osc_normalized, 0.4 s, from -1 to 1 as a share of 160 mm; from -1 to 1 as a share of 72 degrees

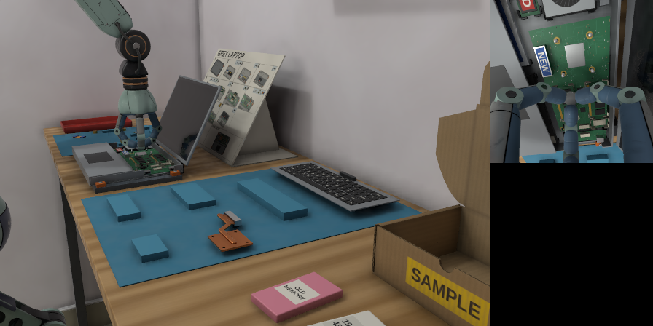R 366 -11 44, 0 1 -100, 78 -63 -1, 14, tips 0 -16 132, 13 7 132, -13 7 133. Base. Camera 99 -1183 345, 41 87 -28, 90 -43 -2

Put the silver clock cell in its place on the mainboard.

[-0.088, -0.410, -0.027, -0.001, -0.002, -0.128, 1.00, 0.000, 0.000, 0.000, 0.000, 0.000, 0.000, 0.000, 0.000, 0.000, 0.000, 0.000, 0.000]
